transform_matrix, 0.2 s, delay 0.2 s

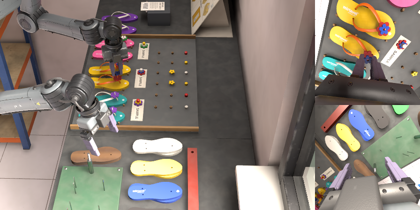R 545 -89 1005, 24 8 -97, 1 -100 -8, 94. L 302 329 885, 0 0 -100, 70 72 0, 21. Base. Camera 1195 -847 2080, -37 62 -69, 87 50 -1
right matrix: 0.972 0.008 0.235 0.545 -0.010 -0.997 0.077 -0.089 0.235 -0.077 -0.969 1.005; gripper: 0.094
left matrix: -0.716 0.698 0.002 0.302 0.698 0.716 0.001 0.329 -0.001 0.002 -1.000 0.885; gripper: 0.021
base: 0.000 0.000 0.000

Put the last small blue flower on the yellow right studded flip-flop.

left matrix: -0.716 0.698 0.002 0.302 0.698 0.716 0.001 0.328 -0.001 0.002 -1.000 0.872; gripper: 0.016
